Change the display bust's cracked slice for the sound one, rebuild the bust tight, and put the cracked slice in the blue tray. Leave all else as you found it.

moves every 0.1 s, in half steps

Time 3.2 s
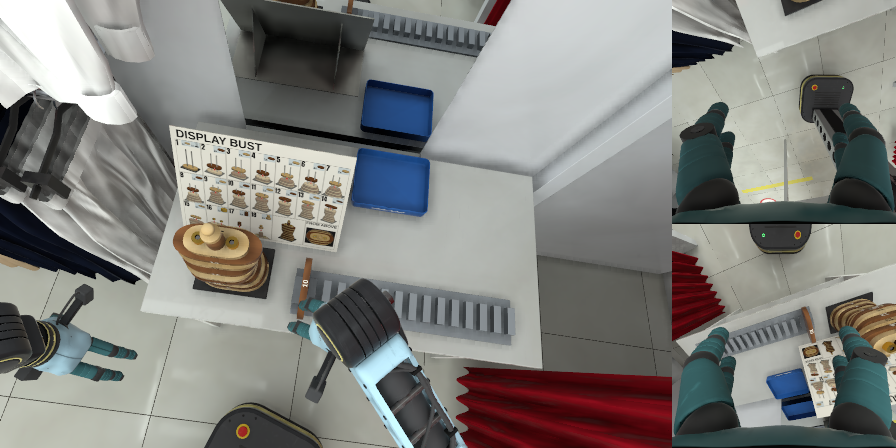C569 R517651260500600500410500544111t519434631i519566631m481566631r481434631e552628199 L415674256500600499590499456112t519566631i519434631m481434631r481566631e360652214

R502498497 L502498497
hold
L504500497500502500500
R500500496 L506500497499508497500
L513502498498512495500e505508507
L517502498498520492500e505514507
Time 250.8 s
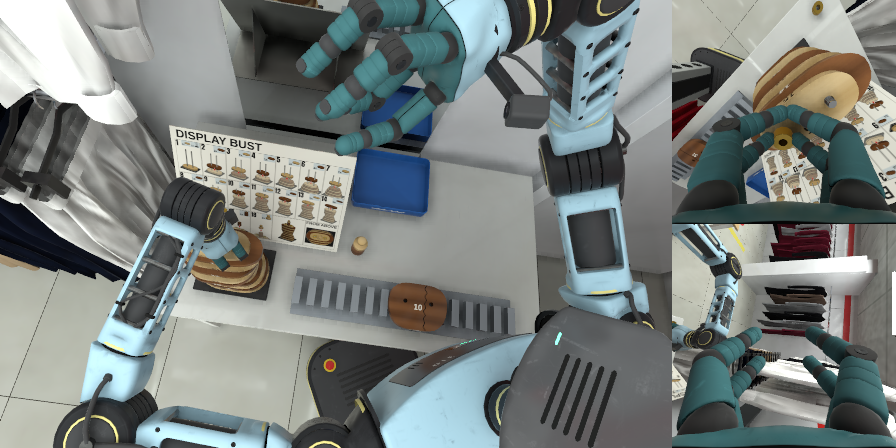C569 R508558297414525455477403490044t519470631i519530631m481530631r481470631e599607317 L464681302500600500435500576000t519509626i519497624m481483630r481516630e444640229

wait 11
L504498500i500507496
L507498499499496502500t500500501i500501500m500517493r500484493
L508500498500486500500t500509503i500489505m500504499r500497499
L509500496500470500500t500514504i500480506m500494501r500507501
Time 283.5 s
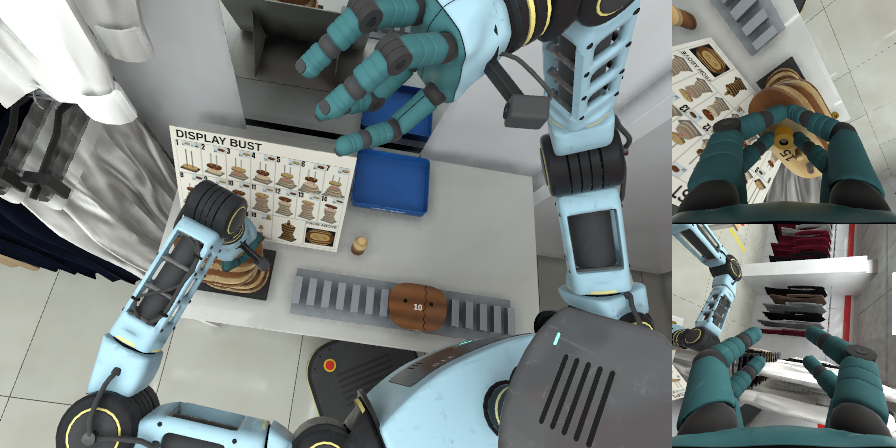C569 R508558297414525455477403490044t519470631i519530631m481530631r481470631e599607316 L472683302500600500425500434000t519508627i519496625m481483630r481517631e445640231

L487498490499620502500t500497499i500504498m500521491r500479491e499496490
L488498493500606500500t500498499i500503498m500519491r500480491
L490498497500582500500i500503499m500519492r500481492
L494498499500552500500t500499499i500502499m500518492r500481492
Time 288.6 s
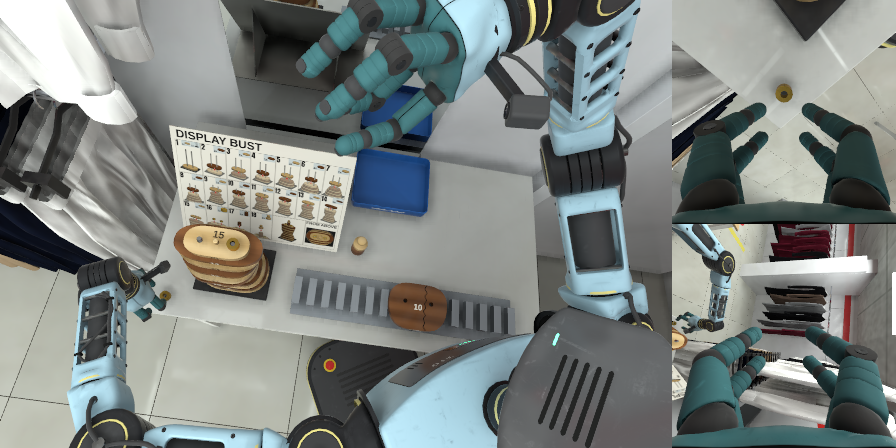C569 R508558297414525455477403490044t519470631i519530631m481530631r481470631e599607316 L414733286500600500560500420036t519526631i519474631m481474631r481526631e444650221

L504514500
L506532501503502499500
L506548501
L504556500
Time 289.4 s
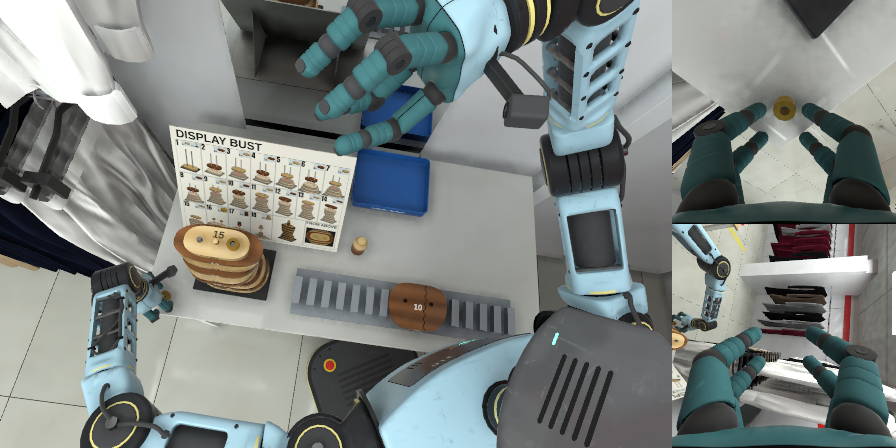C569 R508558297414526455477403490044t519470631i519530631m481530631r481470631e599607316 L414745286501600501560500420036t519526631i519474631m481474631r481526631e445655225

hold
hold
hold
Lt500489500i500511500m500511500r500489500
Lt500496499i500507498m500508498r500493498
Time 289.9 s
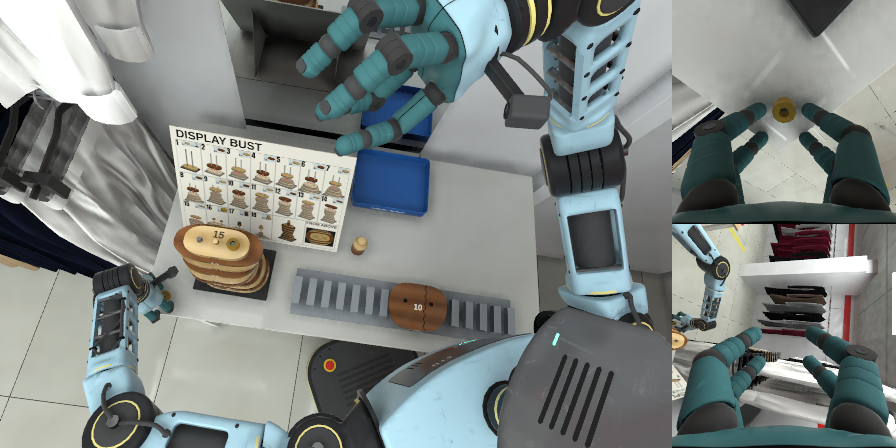C569 R508558297414525455477403490044t519470631i519530631m481530631r481470631e599607316 L414746286500600501560500420032t519524631i519475631m481475631r481524631e445655225

Lt500489497i500517495m500518494r500483495
Lt500483493i500526488m500527488r500474488
Lt500482493i500526488m500526488r500474488
Lm500517492r500483492
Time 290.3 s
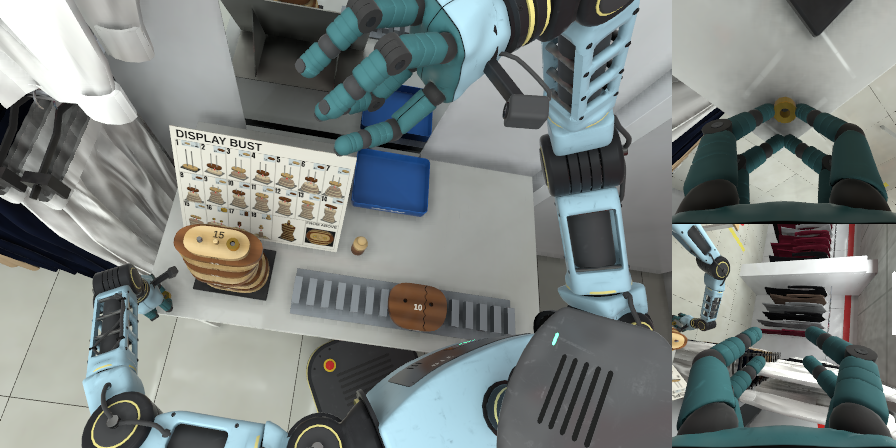C569 R508558297414525455477403490044t519470631i519530631m481530631r481470631e599607316 L414746286500600501560500420017t519517629i519484629m481495625r481506625e445655225

Lt500483494i500525489m500513494r500487494
hold
hold
hold
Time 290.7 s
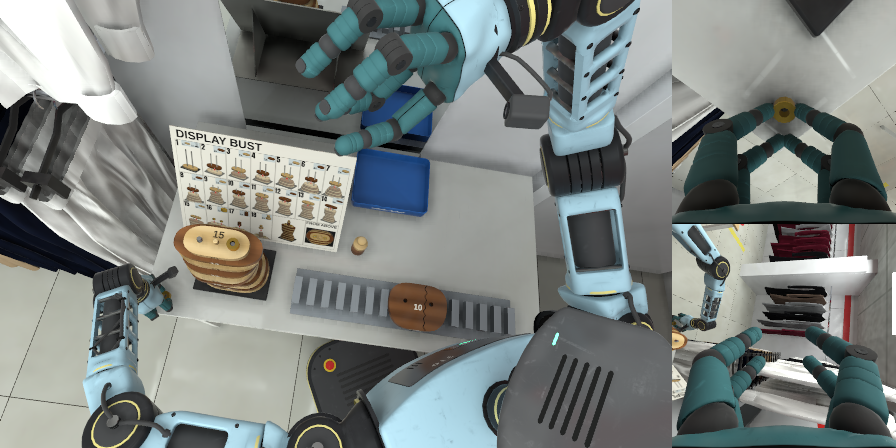C569 R508558297414525455477403490044t519470631i519530631m481530631r481470631e599607316 L414746286500600501560500420017t519517630i519484630m481495626r481506626e445655225

L503486499
L503470499
L503432499i500526487r500486493
L503398499
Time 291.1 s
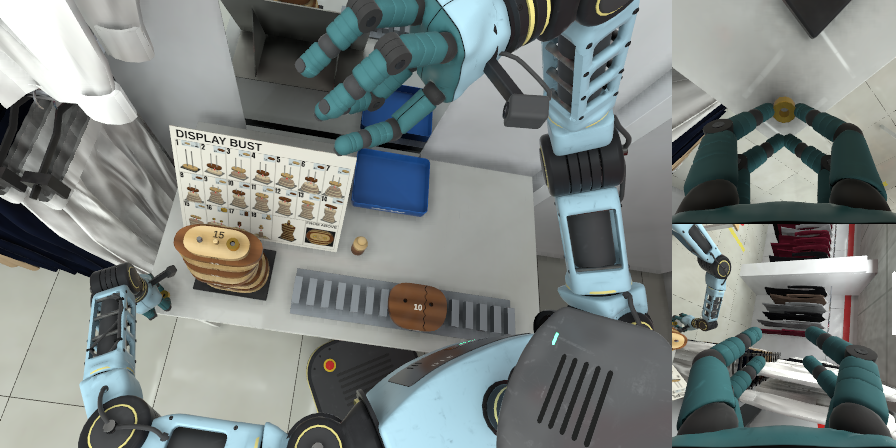C569 R508558297414525455477403490044t519470631i519530631m481530631r481470631e599607316 L414742286500600501560500420017t519517630i519484630m481495626r481506626e445653224

L503372499
L503362499
L503358499
L501358498
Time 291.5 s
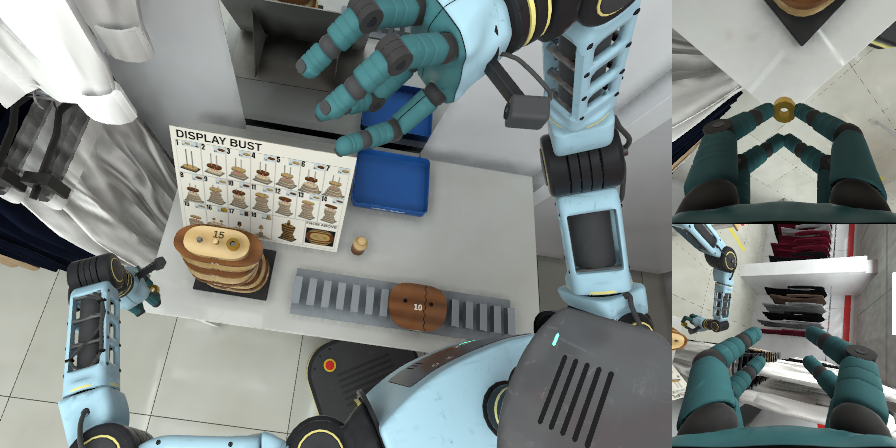C569 R508558297414525455477403489044t519470631i519530631m481530631r481470631e599607316 L414722286500600501560501420017t519517630i519484630m481495626r481505627e444647217

L503358499
L503358499e497470494
L503358499e499470502
L503356499
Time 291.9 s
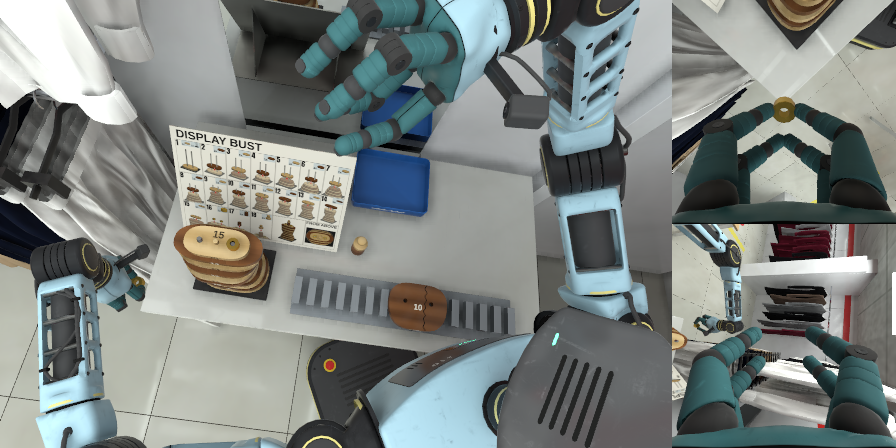C569 R508558297414525455477403490044t519470631i519530631m481530631r481470631e599607316 L414699286500600501560501420017t519517630i519484630m481495626r481505627e444642214

L503356499
L509362500498494499500
L529384509498472499500
L555410521498444499500
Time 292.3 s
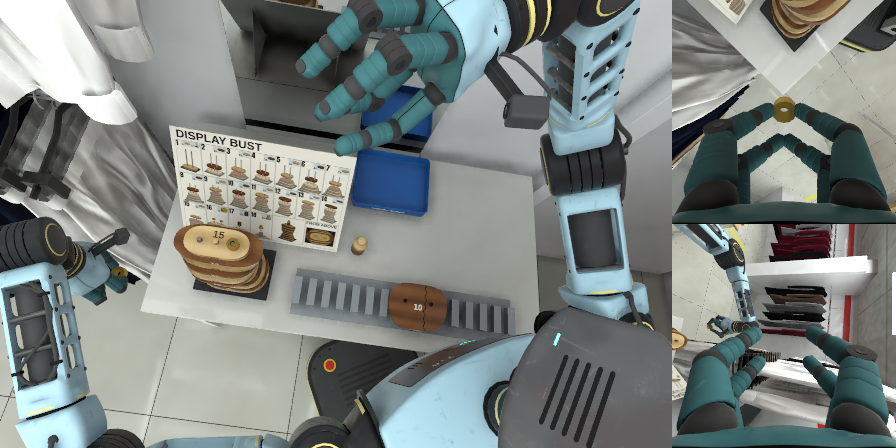C569 R508558297414525455477403490044t519470631i519530631m481530631r481470631e599607317 L415678287500600501563501422017t519517630i519484630m481495626r481505627e444638216

L577444531500422500500
L588470535500410500500
L593488538500404500500e502492522
L593496538500402500500
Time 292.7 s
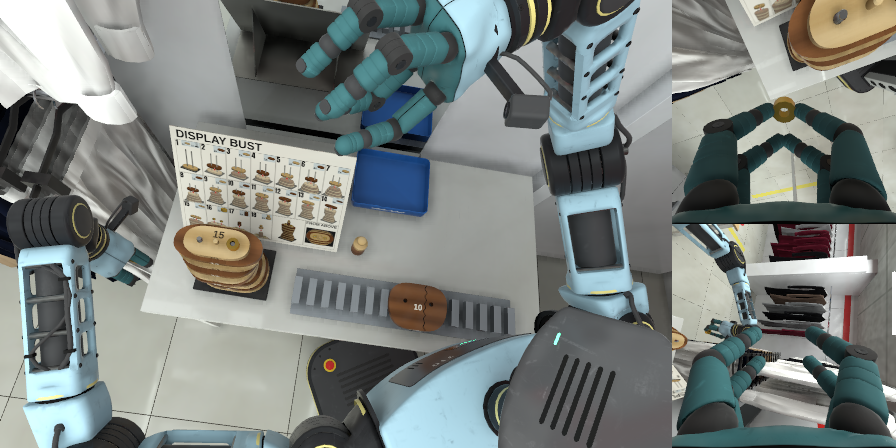C569 R508558297414525455477403490044t519470631i519530631m481530631r481470631e599607317 L427671292499600501591501458017t519517630i519484630m481495626r481505627e444637219

L595498539500400500500
L596498537501400498500
L596498537501400498500
L594502536501402498500
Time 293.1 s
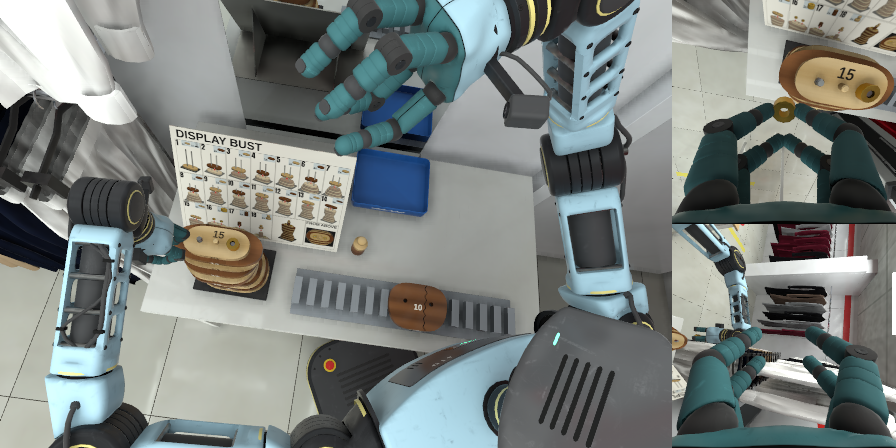C569 R508558297414525455477403490044t519470631i519530631m481530631r481470631e599607316 L442671299499600500599501512017t519517630i519484630m481495626r481505627e444637224

L583522532501412498500
L568544526501428498500
L546546516501452498500
L526536507
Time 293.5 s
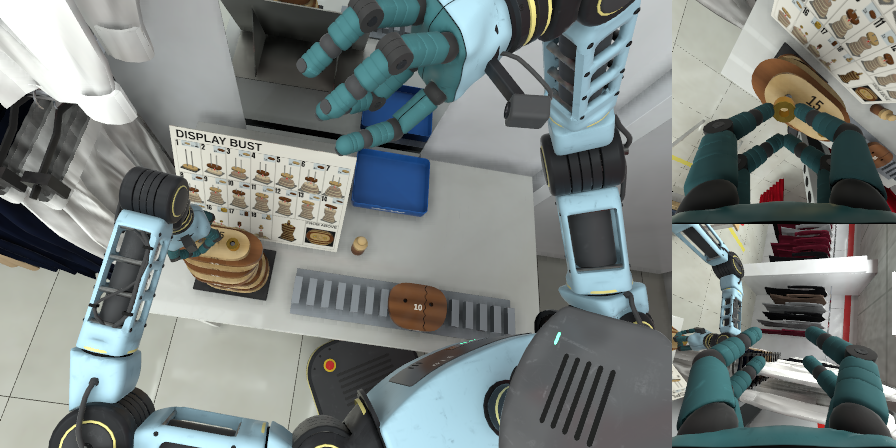C569 R508558297414525455477403490044t519470631i519530631m481530631r481470631e599607316 L454676303499600500585501552017t519517630i519484630m481495626r481505627e444638229

hold
hold
hold
hold
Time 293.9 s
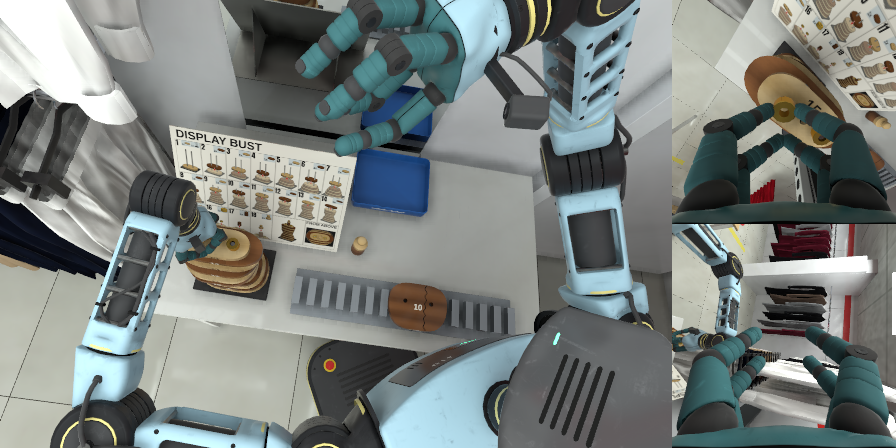C569 R508558297414525455477403489044t519470631i519530631m481530631r481470631e599607316 L455679304500600500583500556017t519517630i519484630m481495626r481505627e444639229

L502500501
L499502502
L499506502
L500510500
L503510499
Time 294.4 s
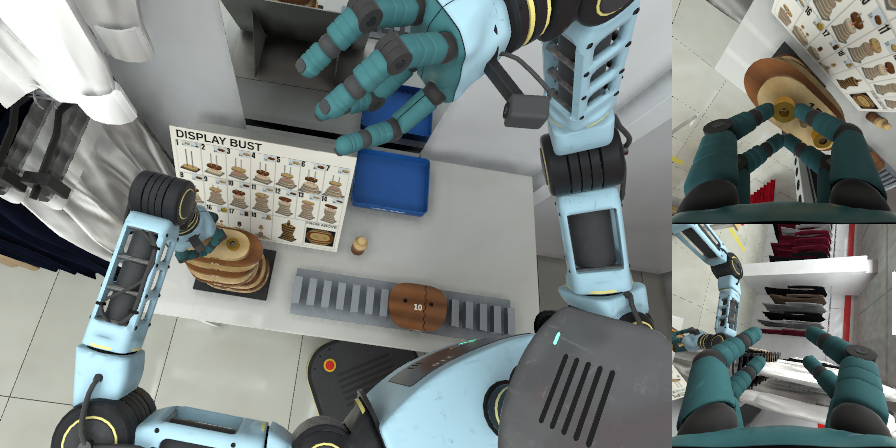C569 R508558297414525455477403490044t519470631i519530631m481530631r481470631e599607316 L454680304500600500583500556017t519517630i519484630m481495626r481505627e444639229

L503508499500502500500
L502506497500512500500
L499502497499526502500
L497500496499546502500
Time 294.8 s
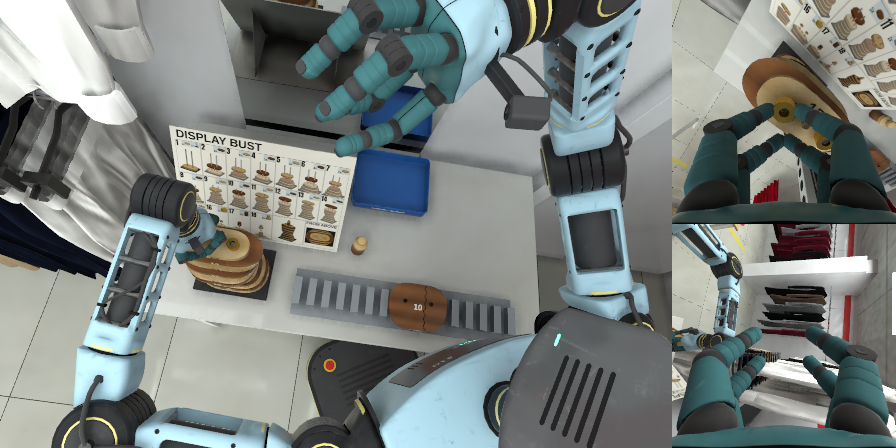C569 R508558296414525455477403489044t519470631i519530631m481530631r481470631e599607316 L454681304500600500586500551017t519517630i519483630m481495626r481505627e444639229

L493500496499570502500e501496498
L489500496500600500500e499494493
L483500497500626500500
L481500501500642500500
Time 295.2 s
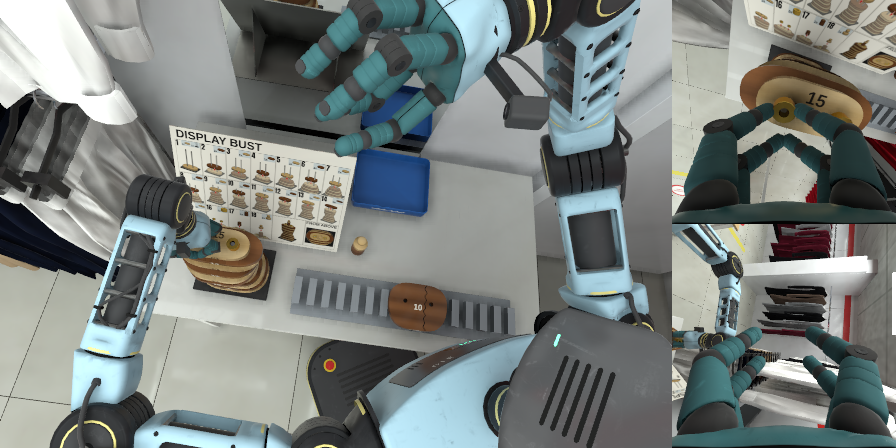C569 R508558296414525455477403489044t519470631i519530631m481530631r481470631e599607316 L452681303499600500600501506017t519516630i519483630m481495626r481505627e444639228

L481500505500650500500
L483500511500652500500
L485500515499654502500
L488500518499654502500e504500518
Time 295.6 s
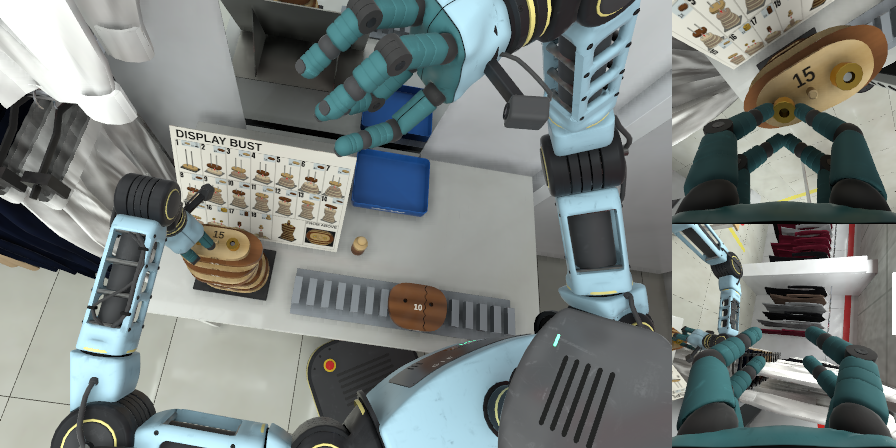C569 R508558297414525455477403489044t519470631i519530631m481530631r481470631e599607316 L449681305500600501571500430017t519517630i519484630m481495626r481505627e444639229

L493500521499654502500e504494521
L497500521499654502500
L502500522500652500500
L506500522500652500500
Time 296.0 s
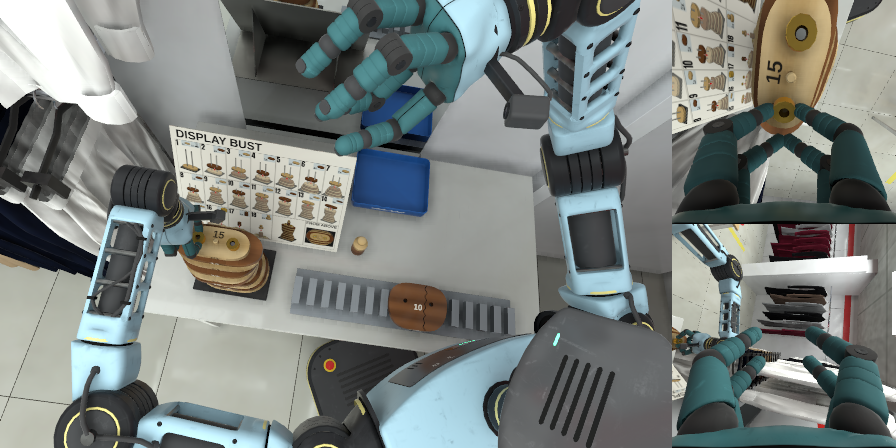C569 R508558297414525455477403490044t519470631i519530631m481530631r481470631e599607316 L447681308500600500494501400017t519517630i519484630m481495626r481505627e445639232

L512500520500652500500
L517500519501654503500
L521500516501654503500t500485494i500527486m500514492e505498519
L524500511502654501500e504498518
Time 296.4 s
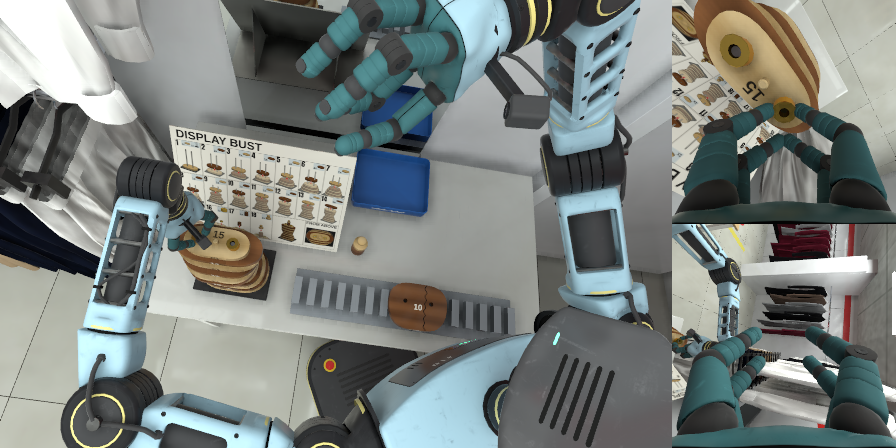C569 R508558297414525455477403490044t519470631i519530631m481530631r481470631e599607316 L449681311501600500421501439017t519517630i519484630m481495626r481505627e446639235

L524500506500654500500e503498511
L526500503500654500500e502498508
L524500497499652502500
L524500493499652502500
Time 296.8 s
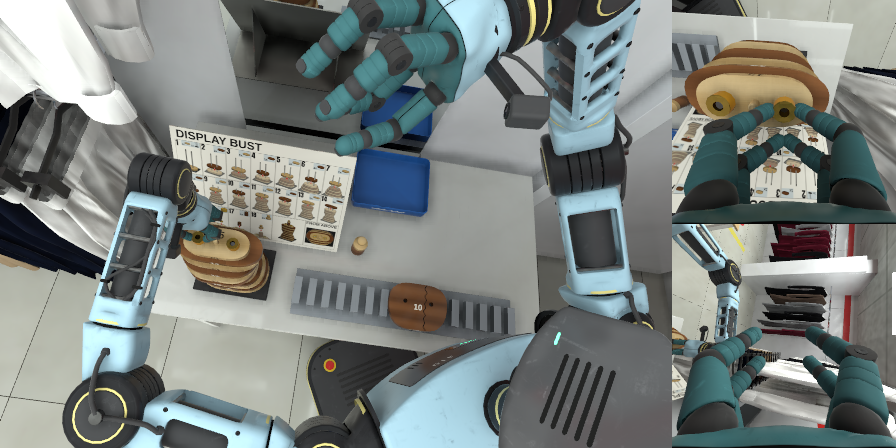C569 R508558297414525455477403489044t519470631i519530631m481530631r481470631e599607316 L453681312501600500402501519017t519517630i519484630m481495626r481505627e446639237

L522500489500646500500
L515500490500606500500
L508500493500560500500
hold
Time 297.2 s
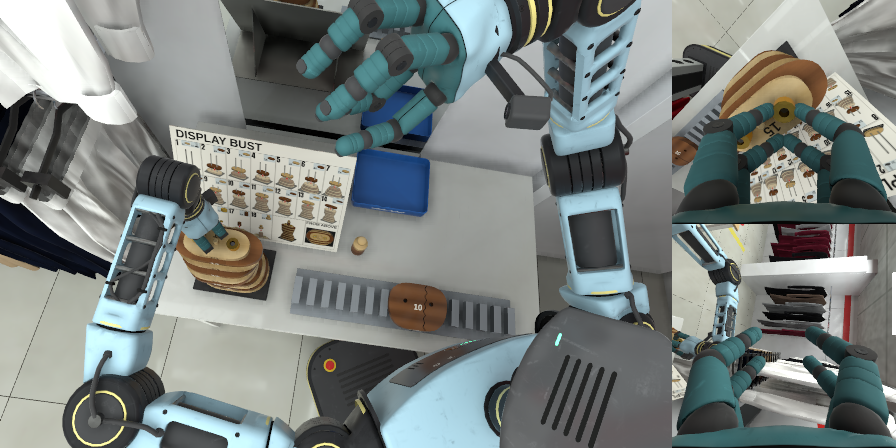C569 R508558297414525455477403489044t519470631i519530631m481530631r481470631e599607317 L455681311500600500433500575017t519517630i519484630m481495626r481505627e446639236

hold
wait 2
L503500499t500492497i500514494m500507496r500493496
L503500502500496500500t500501500i500501500m500499500r500499500
L503500504500486500500t500502500i500498500m500498500r500502500
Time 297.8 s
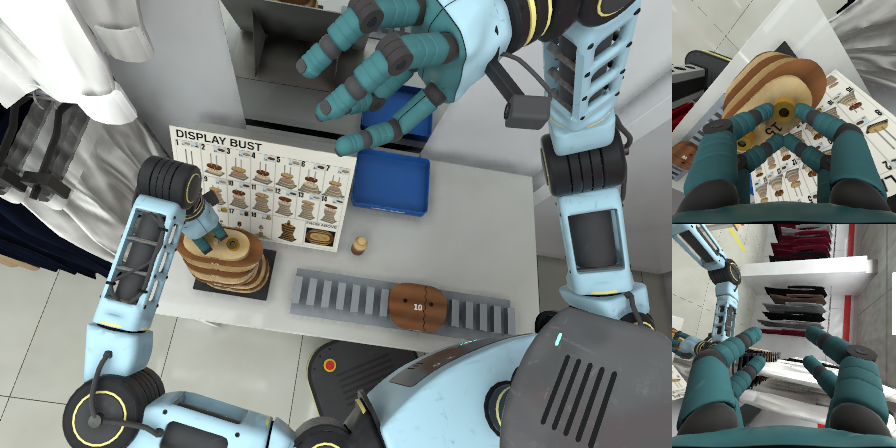C569 R508558297414525455477403489044t519470631i519530631m481530631r481470631e599607316 L455681311500600499435501576019t519517630i519483630m481494627r481506627e446639236

L500500504500468500500t500504500i500496500m500496500r500504500
L494498506503428499500t500506500i500495500m500491501r500511501
L487498507502388501500t500505501i500494500m500488503r500513503e503496504
L483498506502358501500i500496501m500488504r500512504e502494505
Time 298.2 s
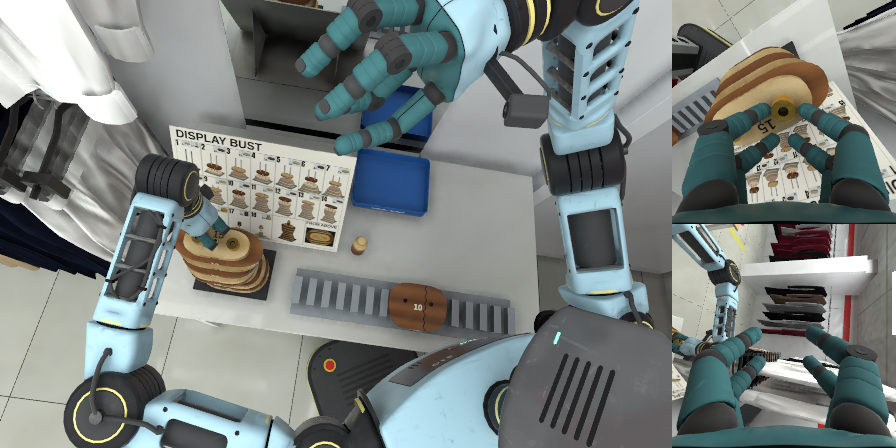C569 R508558297414525455477403490044t519470631i519530631m481530631r481470631e599607317 L454681312501600500414500552030t519523630i519477630m481486628r481515628e446639237

L477498503500346500500i500499501m500491503r500509503e502494505
L478498499501342498500e500498500
L479498493500340500500i500498501m500497501e498502495
L481498489500338500500i500499500r500502500e498500487
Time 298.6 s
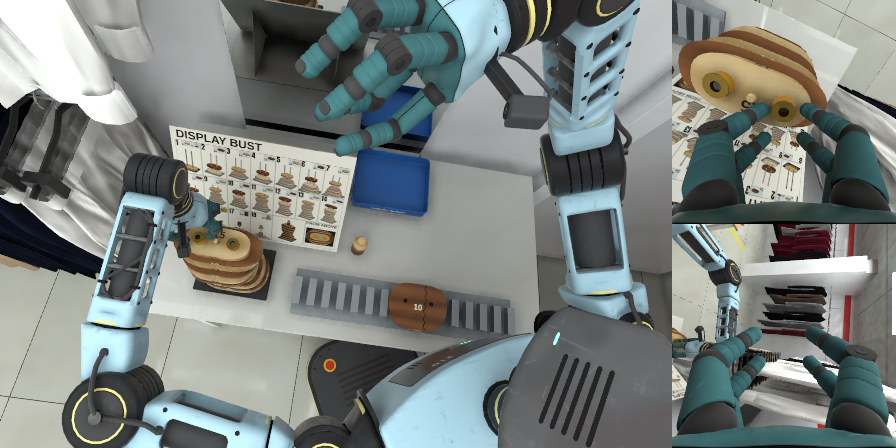C569 R508558297414525455477403490044t519470631i519530631m481530631r481470631e599607316 L450681312501600500405501468032t519524631i519476631m481477631r481523631e446639236

L482498483500338500500m500498500e496500482
L487498479502338501500m500499500e496500479
L491498475502338501500e496500479
L497498473500338500500e496500479
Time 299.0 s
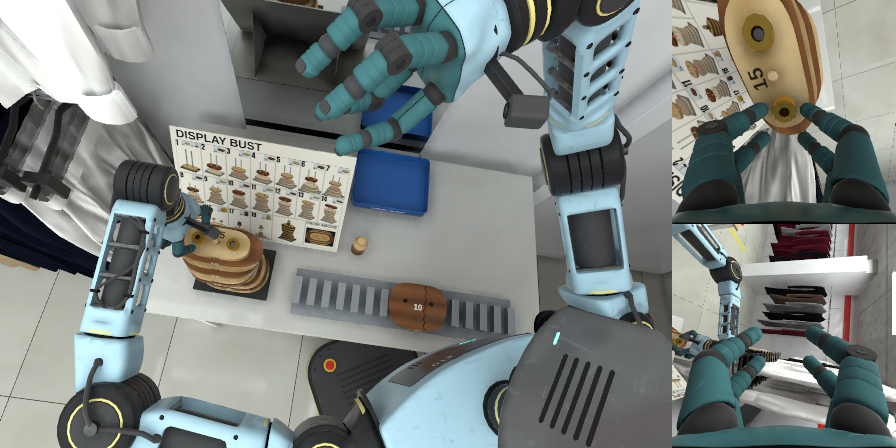C569 R508558297414525455477403490044t519470631i519530631m481530631r481470631e599607316 L447681309500600501466501406032t519524631i519476631m481476631r481524631e445639233

L503498474501340498500
L509498475501340498500
L514498476500340500500
L519498478500338500500
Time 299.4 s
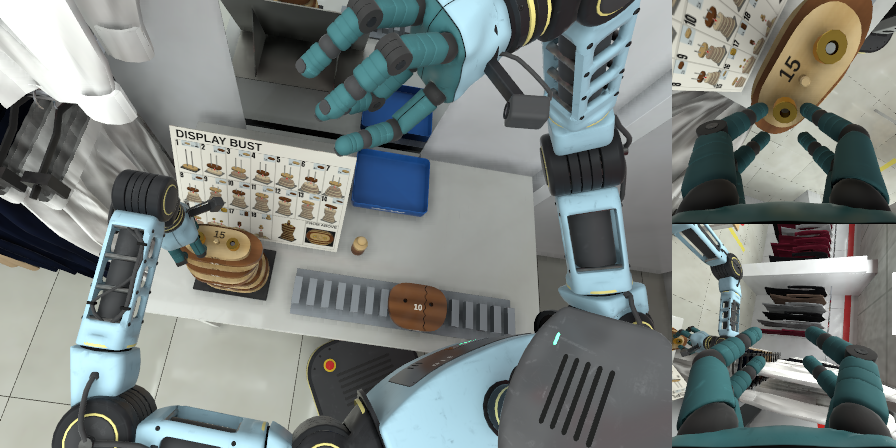C569 R508558297414525455477403490044t519470631i519530631m481530631r481470631e599607316 L448681306500600501552501414032t519524631i519476631m481476631r481524631e444639229

L524498481500338500500e500498488
L526498487500338500500e499496493
L527498492500338500500e500496500
L530498500501338498500e501498510
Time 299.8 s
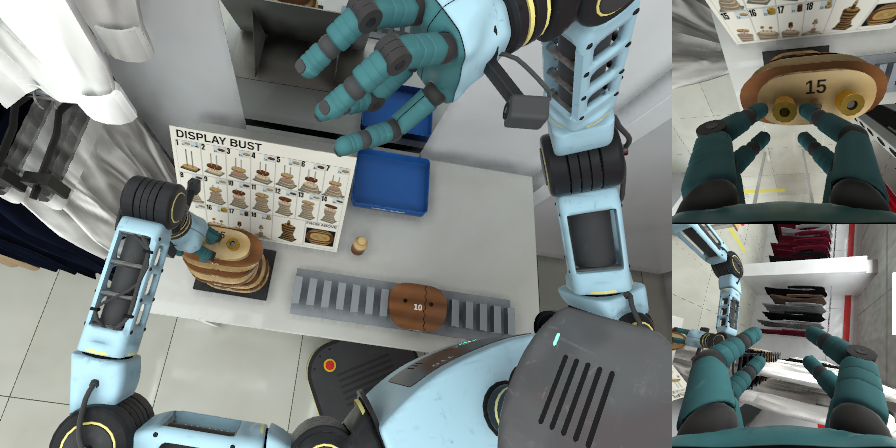C569 R508558297414526455477403489044t519470631i519530631m481530631r481470631e599607316 L451681303499600500599501487031t519523631i519476631m481476631r481524631e444639228

L529498505500346500500e501500510
L520498504500388500500
hold
hold
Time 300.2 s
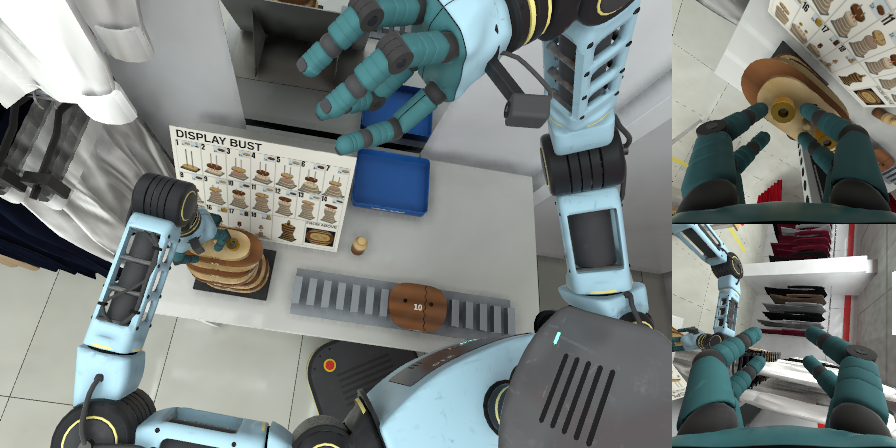C569 R508558297414525455477403490044t519470631i519530631m481530631r481470631e599607316 L454681304500600499585501553032t519524631i519476631m481476631r481524631e444639229

hold
hold
hold
Lt500496500i500505500m500505500r500496500
hold
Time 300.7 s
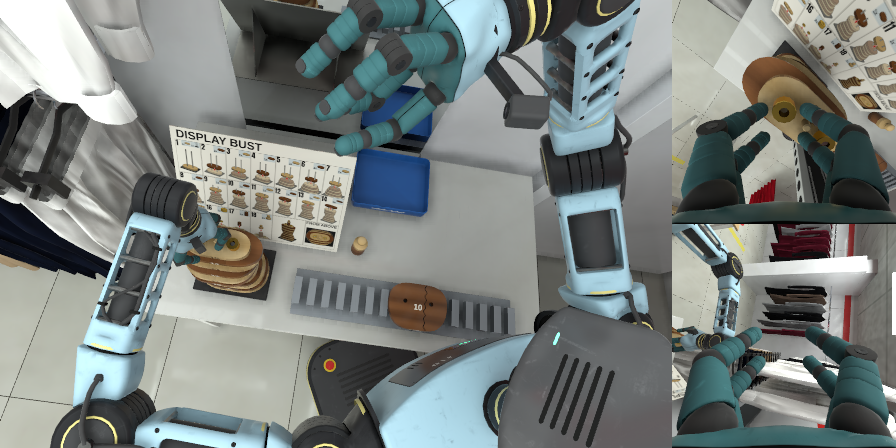C569 R508558297414525455477403490044t519470631i519530631m481530631r481470631e599607316 L454681304500600499583501556031t519523631i519476631m481477631r481524631e444639229

Lt500496500i500505500m500505500r500496500
Lt500496500i500505500m500505500r500496500
Lt500496500i500505500m500505500r500496500
Lt500496500i500501500r500496500
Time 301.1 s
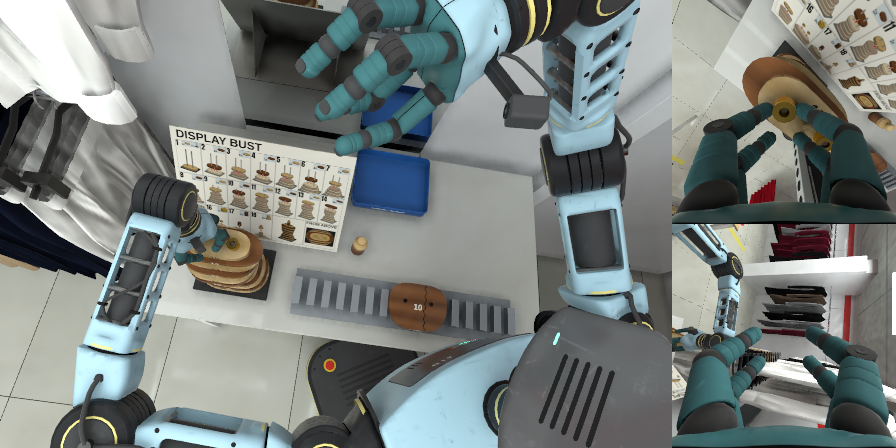C569 R508558297414525455477403489044t519470631i519530631m481530631r481470631e599607316 L454681304500600499583501555021t519518631i519481631m481484631r481518631e444639229

L500498496500524500500t500497499i500506498m500505498r500496499
L493500492500568500500t500490496i500517493m500514494r500486494
L487500490500610500500t500484493i500527487m500523488r500477489
L482498492500636500500t500482492i500529485m500522488r500478488
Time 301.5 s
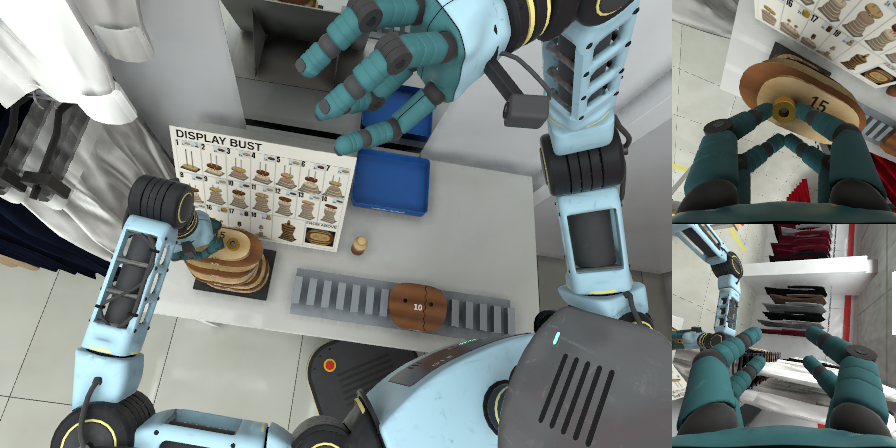C569 R508558297414525455477403490044t519470631i519530631m481530631r481470631e599607316 L453682303500600500598500521018t519517630i519483631m481495626r481507627e444639228

L479498497500646500500t500481492i500530485m500516491r500484491
L480498503500650500500r500484492e502496501
L480498507502650501500
L484498512502650501500
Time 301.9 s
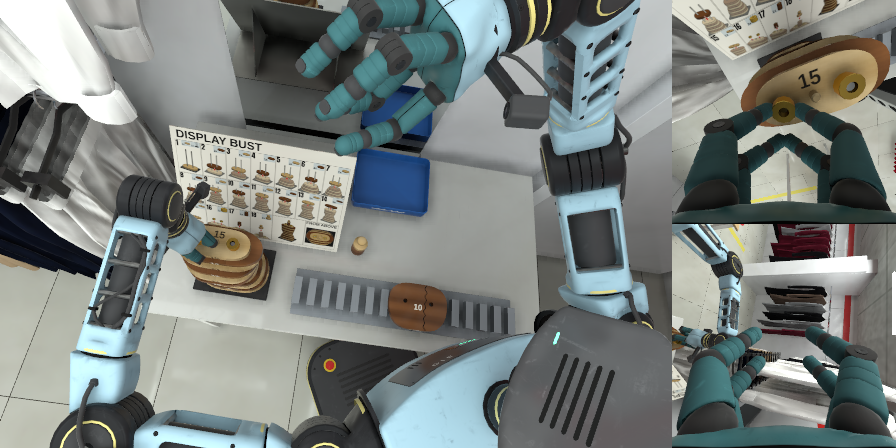C569 R508558297414525455477403490044t519470631i519530631m481530631r481470631e599607316 L449682304500600500582500442017t519516630i519483631m481495626r481506627e444639228

L487498516500650500500
L492498518499650502500
L496498520499650502500t499482493i500529486m500515492r500485492
L501498523501650503500e506496526
